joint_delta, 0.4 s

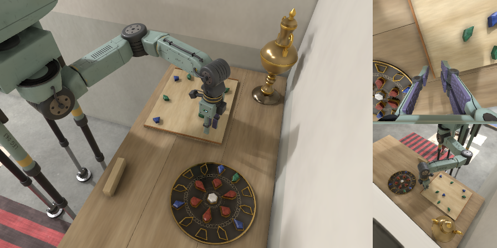R joints -77 97 83 99 -98 -95 -15, 683 237 79, 0 0 -100, 13 99 0, 28. Torso joints 601. Base. Camera 862 -341 794, -28 59 -76, 90 43 0

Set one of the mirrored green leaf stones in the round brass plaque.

R383482501523516497619500 T502
